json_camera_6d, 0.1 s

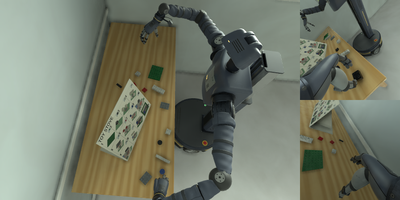R 5 -446 1308, -4 44 90, -83 48 -27, 96, tips 15 -12 123, 21 106 124, 4 106 125, -13 107 122, -28 104 102. L 72 494 1021, -4 44 90, -28 86 -43, 46, tips 15 -17 124, 24 -77 125, 7 -77 125, -10 -40 66, -22 -39 60. Base. Camera 1186, 4 -43 -90
{"right": {"position": [0.005, -0.446, 1.308], "rotation": [0.551, 0.759, -0.347, -0.833, 0.483, -0.269], "gripper": 0.096, "thumb": [0.015, -0.012, 0.123], "index": [0.021, 0.106, 0.124], "middle": [0.004, 0.106, 0.125], "ring": [-0.013, 0.107, 0.122], "little": [-0.028, 0.104, 0.102]}, "left": {"position": [0.072, 0.494, 1.021], "rotation": [0.959, 0.269, -0.092, -0.282, 0.859, -0.427], "gripper": 0.046, "thumb": [0.015, -0.017, 0.124], "index": [0.024, -0.077, 0.125], "middle": [0.007, -0.077, 0.125], "ring": [-0.010, -0.040, 0.066], "little": [-0.022, -0.039, 0.060]}, "base": [0.000, 0.000, 0.000]}

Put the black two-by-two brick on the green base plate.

{"right": {"position": [0.005, -0.446, 1.308], "rotation": [0.551, 0.759, -0.347, -0.834, 0.483, -0.269], "gripper": 0.096, "thumb": [0.015, -0.012, 0.123], "index": [0.021, 0.106, 0.124], "middle": [0.004, 0.106, 0.125], "ring": [-0.013, 0.107, 0.122], "little": [-0.028, 0.104, 0.102]}, "left": {"position": [0.072, 0.498, 1.025], "rotation": [0.959, 0.269, -0.092, -0.282, 0.859, -0.427], "gripper": 0.046, "thumb": [0.015, -0.017, 0.124], "index": [0.024, -0.078, 0.125], "middle": [0.007, -0.077, 0.125], "ring": [-0.010, -0.040, 0.066], "little": [-0.022, -0.038, 0.060]}, "base": [0.000, 0.000, 0.000]}
